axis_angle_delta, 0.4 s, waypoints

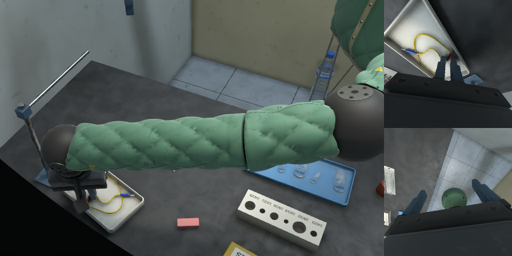R 820 -54 233, 0 0 -100, 0 -100 0, 110. L 965 411 20, -2 -18 -98, 100 -10 0, 13. Camera 826 967 802, -12 -67 -73, -99 17 0

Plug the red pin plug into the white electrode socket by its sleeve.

right position: 0.0 0.1 0.0
left position: 0.1 0.8 -0.1; rotation: -0.99 0.11 -0.02 3.8
